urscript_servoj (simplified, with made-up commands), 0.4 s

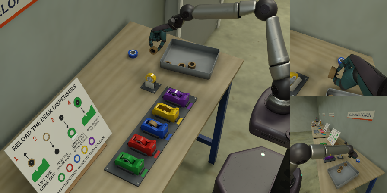R joints 38 44 52 75 -16 36 11, 698 27 107, 0 42 -91, 100 0 0, 10, tips 15 29 124, 15 64 125, 7 44 65, -10 42 58, -22 41 52. Torso joints 565. Base. Camera -68 1479 1440, 34 -61 -72, -87 -49 0
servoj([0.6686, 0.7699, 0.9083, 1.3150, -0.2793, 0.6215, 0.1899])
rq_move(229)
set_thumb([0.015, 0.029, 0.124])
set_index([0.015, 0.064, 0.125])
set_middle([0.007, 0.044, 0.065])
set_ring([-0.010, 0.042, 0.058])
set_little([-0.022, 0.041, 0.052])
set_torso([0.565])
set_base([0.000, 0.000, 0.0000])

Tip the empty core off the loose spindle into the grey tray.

servoj([0.9897, 0.6813, 1.0145, 1.5567, -0.2443, 0.5528, 0.0860])
rq_move(255)
set_thumb([0.016, 0.037, 0.122])
set_index([0.016, 0.057, 0.124])
